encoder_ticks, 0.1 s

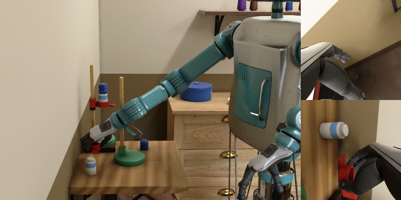R joints 52 20 -63 68 -4 -73 30, 618 -256 68, 11 -66 -75, 99 15 1, 37, tips 15 23 124, 22 74 125, 4 75 125. L joints -32 38 16 144 28 -73 23, 290 329 109, -5 0 -100, -100 0 5, 96, tips 15 12 123, 21 -106 124, 4 -106 125. Torso joints 363. Base. Camera 890 1170 610, -31 -92 -25, -95 32 1
2640,2273,1335,2825,1998,1220,2386,37,15,23,124,22,74,125,4,75,125,1689,2482,2226,3685,2369,1218,2310,96,15,12,123,21,-106,124,4,-106,125,363,0,0,2048

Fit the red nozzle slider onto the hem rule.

2659,2290,1342,2898,2032,1195,2327,22,19,58,111,20,49,118,4,64,122,1688,2482,2227,3685,2369,1218,2310,96,15,12,123,21,-106,124,4,-106,125,363,0,0,2048
